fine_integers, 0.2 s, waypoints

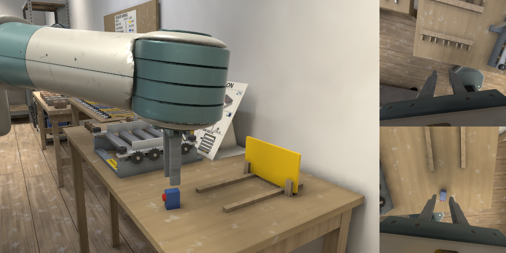R 394 -379 84, 0 1 -100, -40 -92 -1, 41. L 450 429 192, -1 -1 -100, 18 -98 1, 38. Base. Camera -27 -907 375, 65 72 -24, 74 -67 1
39399,-37887,8371,-30694,6392,5,4112,45044,42936,19200,31214,2848,-139,3815,0,0,0

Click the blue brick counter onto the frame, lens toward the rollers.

39353,-37879,8001,-30698,6411,-16,4112,44973,43359,19234,31237,3041,-37,3815,-8,-10,2
